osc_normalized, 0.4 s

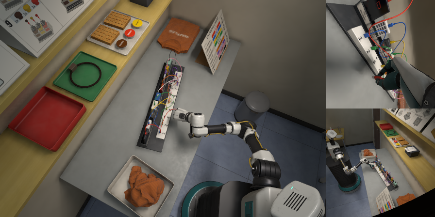R 448 -515 100, -3 -50 -87, 100 -2 -2, 0, tips 15 39 125, 16 57 126, 7 44 65, -10 42 58, -21 41 52. Base. Camera 471 79 1352, 7 -45 -89, -98 -19 2

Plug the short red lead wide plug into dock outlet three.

[0.160, -0.006, 0.009, 0.018, -0.117, -0.041, 1.00, 0.000, 0.000, 0.000, 0.000, 0.000, 0.000, 0.000, 0.000, 0.000, 0.000, 0.000, 0.000, 0.000, 0.000, 0.000, 0.000, 0.000, 0.000]
